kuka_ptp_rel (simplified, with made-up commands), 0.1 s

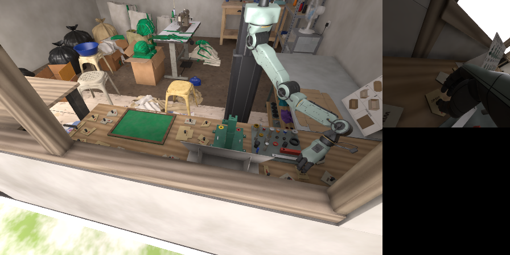R joints -31 58 37 -37 -92 83, 772 279 60, 0 0 -100, 58 -82 0, 22, tips 20 36 148, 31 76 150, 8 78 150, -13 48 80. Torso joints 580. Base. Camera 1374 -231 886, -70 -13 -70, -16 99 -2

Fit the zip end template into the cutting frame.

PTP_REL {A1 0.04, A2 0.15, A3 -1.96, A4 0.00, A5 1.48, A6 1.05}
GRIP(20.5)
SET_ring({ring_x 1.0, ring_y 0.0, ring_z -1.1})
